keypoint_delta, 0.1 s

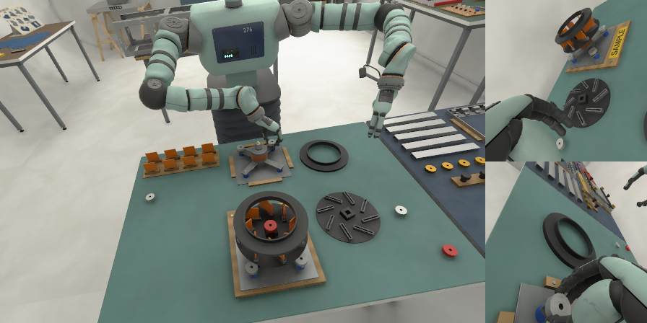R 50 601 758, -1 100 1, 90 1 -45, 22, tips 13 23 104, 20 56 105, 4 57 105. L 341 471 618, 0 100 0, 39 0 92, 48, tips 12 -9 104, 20 -69 105, 5 -69 106. Base. Camera 644, -7 67 74, 99 10 0

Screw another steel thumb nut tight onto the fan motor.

R500500501521501501479500496t502518494i498490497m500491497 L501500501501500503498500495t500500500i500500500m500500500 B500500500
